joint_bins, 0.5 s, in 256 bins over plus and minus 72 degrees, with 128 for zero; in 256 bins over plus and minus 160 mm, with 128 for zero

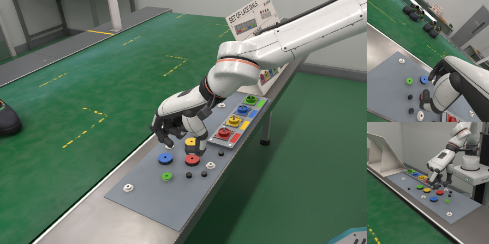R joints -39 19 94 -43 42 40, 627 383 52, 4 0 -100, 99 16 4, 19, tips 24 38 155, 24 95 156, 9 61 105, -14 57 94, -31 56 84. Torso joints 312. Camera 183 839 551, 57 -61 -55, -76 -65 -6

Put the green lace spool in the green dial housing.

120 141 119 120 129 141 35 128 128 128 128 128 128 128 128 128 128 128 128 128 128 128 128
